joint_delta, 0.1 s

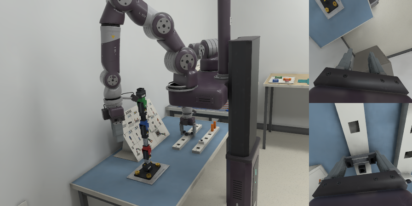R joints 42 97 13 70 -2 1 -130, 307 -409 27, -1 0 -100, -100 0 1, 83. L joints 52 32 9 131 2 8 -3, 235 412 373, 0 -1 -100, -78 62 0, 48. Torso joints 903. Base. Camera -364 1106 762, 50 -82 -29, -86 -50 -8

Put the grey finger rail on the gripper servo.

R495439524555514481490478 L500500500500501500499500
